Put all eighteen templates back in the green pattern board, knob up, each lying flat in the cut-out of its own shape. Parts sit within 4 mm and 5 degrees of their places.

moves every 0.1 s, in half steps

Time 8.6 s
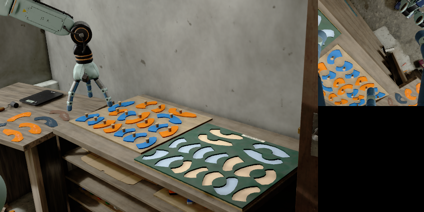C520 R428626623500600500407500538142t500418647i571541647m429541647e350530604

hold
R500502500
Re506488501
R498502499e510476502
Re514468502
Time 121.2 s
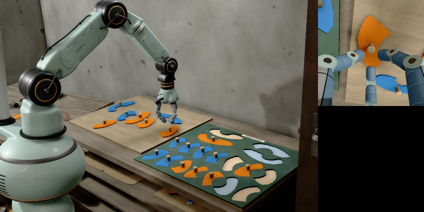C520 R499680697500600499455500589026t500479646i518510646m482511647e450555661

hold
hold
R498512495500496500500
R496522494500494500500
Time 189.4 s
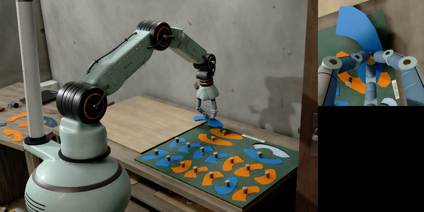C520 R546676693508600506600492497011t500486646i512506646m489506646e491571632

R576500426
R575500428
R575500428
R576498426
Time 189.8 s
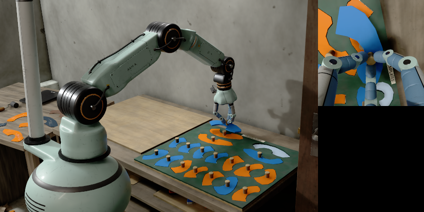C520 R562676677508600506600492497011t500486646i512506646m489506646e500572624

R576498426
R577500427
R577500427
R576500426
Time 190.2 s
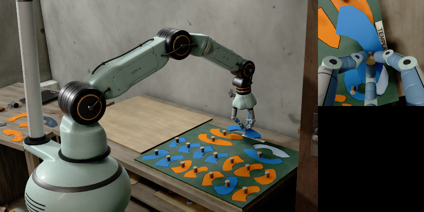C520 R579676661508600506600493497011t500486646i512506646m489506646e508577615

R576500426
R576504426
R571512431
R557524444
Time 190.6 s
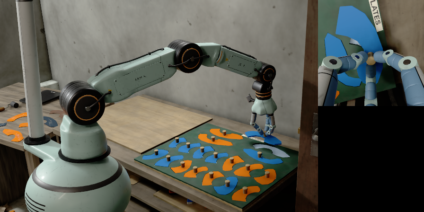C520 R595677645508600506600493497011t500486646i512506646m489506646e516587607

R535534465
R515530485
R505516498
hold
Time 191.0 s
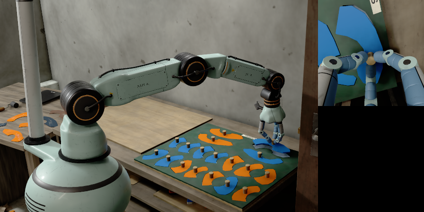C520 R600683640508600506600493497011t500486646i512506646m489506646e519596604

R500500500t500510495i488494494m511494494
hold
R500504500499500502500
R500512500498502504500
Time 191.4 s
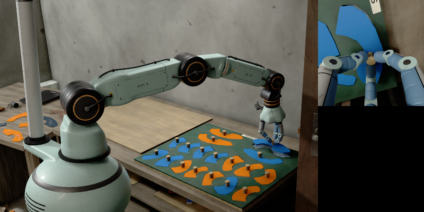C520 R600683640507600505600493497011t500486646i512507646m489506646e519597604

R500518500498502506500
R500518500
R500516500
R500512500
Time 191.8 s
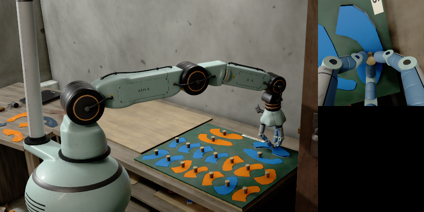C520 R600687640505600504600495496011t500486646i512507646m489507646e519604604

R500510500
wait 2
Rt500507496i490495495m509495495
Rt500502499i497498499m503498499
Rt500499500i501500500m499501500
Rt500498500i502501500m498501500
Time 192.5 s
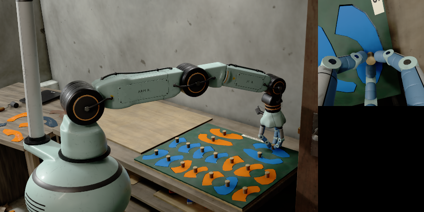C520 R600688640505600504600495496015t500484646i514507646m487507646e519605604

Rt500498500
hold
R500496500t500495500i505503500m495503500
R500478500t500488500i511507500m488507500
R500454500t500488500
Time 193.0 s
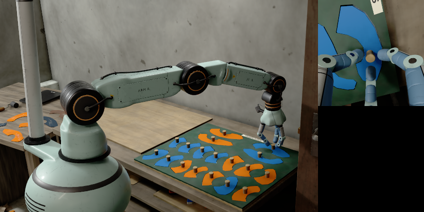C520 R600685640505600504600495496032t500475646i521512646m480512646e519604604

R498426499i508505500
R494402498
R492390494
R486392487m499501500
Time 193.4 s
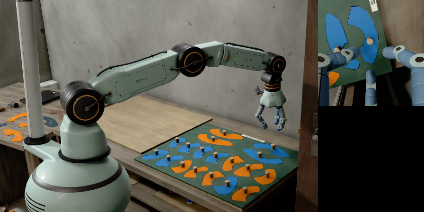C520 R599664639506600504600495496044t500470646i526515646m475515646e517588603

R474406474
R461422464
R458456460
R463486464
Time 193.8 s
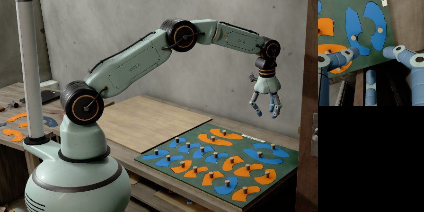C520 R591650632506600505600494496044t500470646i526515646m474515646e511565599

R476500479
hold
hold
hold
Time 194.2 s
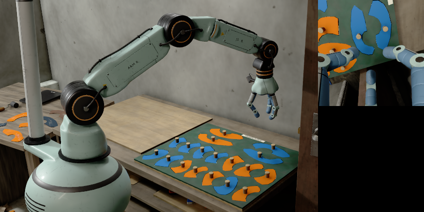C520 R589650630505600504600495496044t500470646i526515646m474515646e509561598

hold
hold
hold
hold
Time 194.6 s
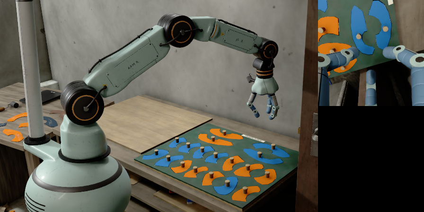C520 R589650630505600504600495496044t500470646i526515646m474515646e509561598

hold
hold
hold
hold
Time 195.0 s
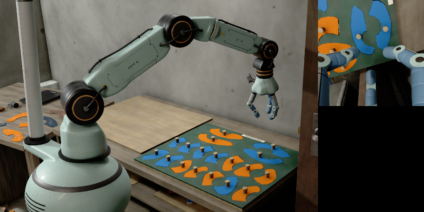C520 R589650630505600504600495496044t500470646i526515646m474515646e509561598

done
